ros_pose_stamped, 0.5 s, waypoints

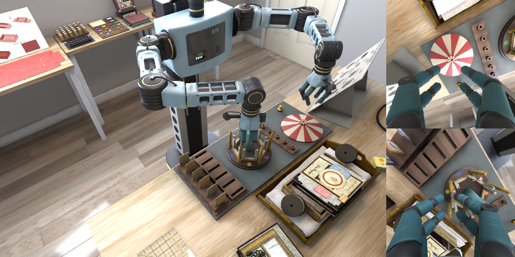R 496 -91 180, -1 2 -100, -79 61 2, 22, tips 19 -19 131, 19 19 131, -19 19 131, -19 -19 131. L 495 270 187, 0 0 -100, -40 -92 0, 36, tips 19 26 131, 19 -26 131, -19 -26 131, -19 26 131. Base. Camera 932 -556 870, -62 34 -71, 54 84 -7
right_pose: {position: {x: 0.4957, y: -0.0908, z: 0.1800}, orientation: {x: 0.442, y: -0.897, z: -0.011, w: 0.003}}
right_gripper: {position: 0.0218}
right_thumb: {thumb_x: 0.0187, thumb_y: -0.0188, thumb_z: 0.1307}
right_index: {index_x: 0.0186, index_y: 0.0192, index_z: 0.1313}
right_middle: {middle_x: -0.0186, middle_y: 0.0190, middle_z: 0.1309}
right_ring: {ring_x: -0.0186, ring_y: -0.0189, ring_z: 0.1312}
left_pose: {position: {x: 0.4955, y: 0.2704, z: 0.1873}, orientation: {x: 0.979, y: -0.202, z: 0.001, w: 0.001}}
left_gripper: {position: 0.0362}
left_thumb: {thumb_x: 0.0186, thumb_y: 0.0262, thumb_z: 0.1310}
left_index: {index_x: 0.0186, index_y: -0.0262, index_z: 0.1312}
left_middle: {middle_x: -0.0186, middle_y: -0.0264, middle_z: 0.1308}
left_ring: {ring_x: -0.0186, ring_y: 0.0258, ring_z: 0.1310}
base: {forward: 0.0000, left: 0.0000, turn_left: 0.000}

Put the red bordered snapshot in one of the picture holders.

right_pose: {position: {x: 0.4562, y: -0.2666, z: 0.1332}, orientation: {x: 0.689, y: -0.725, z: 0.000, w: 0.000}}
right_thumb: {thumb_x: 0.0187, thumb_y: -0.0189, thumb_z: 0.1307}
right_index: {index_x: 0.0186, index_y: 0.0194, index_z: 0.1305}
right_middle: {middle_x: -0.0186, middle_y: 0.0195, middle_z: 0.1308}
right_ring: {ring_x: -0.0186, ring_y: -0.0190, ring_z: 0.1312}
left_pose: {position: {x: 0.4953, y: 0.2692, z: 0.1878}, orientation: {x: 0.979, y: -0.202, z: 0.001, w: 0.000}}
left_gripper: {position: 0.0357}
left_thumb: {thumb_x: 0.0186, thumb_y: 0.0263, thumb_z: 0.1310}
left_index: {index_x: 0.0186, index_y: -0.0256, index_z: 0.1311}
left_middle: {middle_x: -0.0186, middle_y: -0.0265, middle_z: 0.1308}
left_ring: {ring_x: -0.0186, ring_y: 0.0259, ring_z: 0.1309}
base: {forward: 0.0000, left: 0.0001, turn_left: 0.000}
